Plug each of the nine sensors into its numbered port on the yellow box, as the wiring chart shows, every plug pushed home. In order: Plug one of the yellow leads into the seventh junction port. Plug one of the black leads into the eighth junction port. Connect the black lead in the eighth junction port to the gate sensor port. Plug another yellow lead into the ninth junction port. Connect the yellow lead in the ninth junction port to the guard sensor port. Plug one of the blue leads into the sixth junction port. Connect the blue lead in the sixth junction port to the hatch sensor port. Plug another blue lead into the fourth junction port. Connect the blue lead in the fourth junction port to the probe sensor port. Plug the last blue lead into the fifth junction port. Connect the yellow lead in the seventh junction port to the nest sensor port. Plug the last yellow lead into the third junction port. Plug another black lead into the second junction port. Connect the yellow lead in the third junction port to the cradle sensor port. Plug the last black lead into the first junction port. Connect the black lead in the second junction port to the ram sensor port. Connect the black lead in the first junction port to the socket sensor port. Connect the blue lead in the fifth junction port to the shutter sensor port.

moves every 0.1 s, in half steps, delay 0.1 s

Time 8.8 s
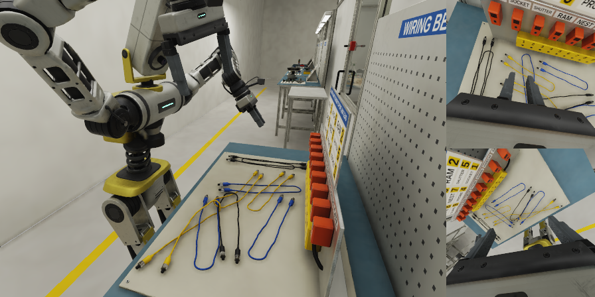C523 R488518375523595519429530436110e408491370 L535572483556581482470500405024e499509562

R497502501544554489500
R499500502552558490500e447526489
R501500503559558492500
R503498503565558494500e447536487
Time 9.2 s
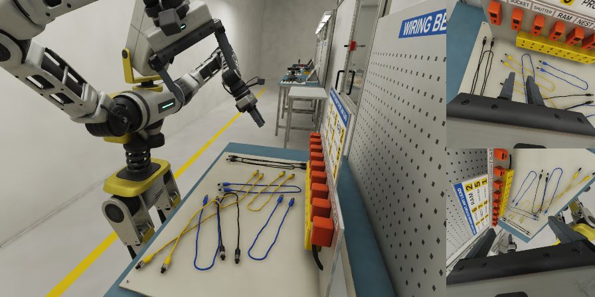C523 R487518375542583536415550483110e397496367 L535572483556581482470500405024e499509562

R505494504572558498500
R506492506582556501500
R508490507589552506500
R509490505594548510500
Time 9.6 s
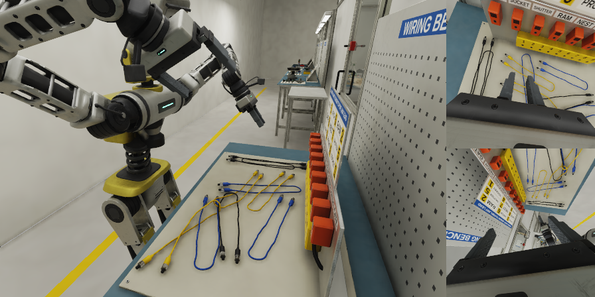C523 R489517376565553554425538554110e384508363 L535572483556581482470500405024e499509562

R511488504601544514500e466558483
R513488504608538518500e474564477
R515492505612530524500e482564477
R520494504615524527500e488564477
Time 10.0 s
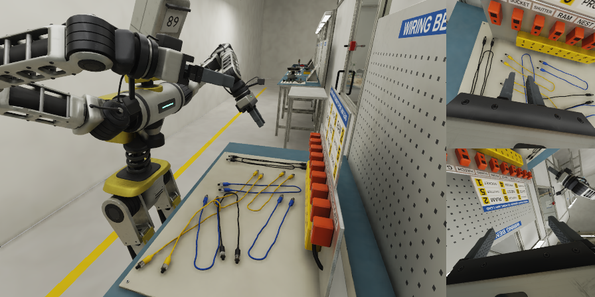C523 R491515377578522558444483581110e379518360 L535572483556581482470500405024e499509562

R524494504619518528500e497566476
R529498501622510531500e507568473
R536504499624504534500e518568470
R544508500619500537500e529562469
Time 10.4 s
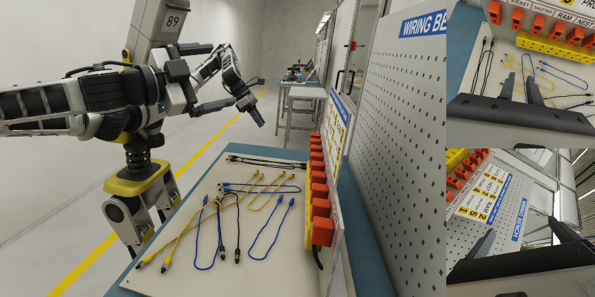C523 R496514378585489552466414539110e378532355 L535572483556581482470500405024e499509562

R552514502612498538500e542554469
R558522508605496540500e552548469
R563528519596494542500e564538470
R563538531586492545500
